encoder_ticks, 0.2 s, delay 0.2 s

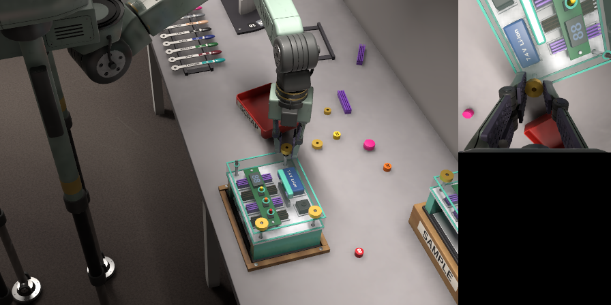R joints -18 112 83 111 67 89 -160, 561 -292 133, 0 0 -100, -91 41 0, 23. Torso joints 619. Base. Camera 164 -1179 1135, 20 65 -73, 96 -29 0
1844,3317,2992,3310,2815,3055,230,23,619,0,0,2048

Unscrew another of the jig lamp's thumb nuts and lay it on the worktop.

1843,3321,2965,3291,2803,3084,319,13,619,0,0,2048
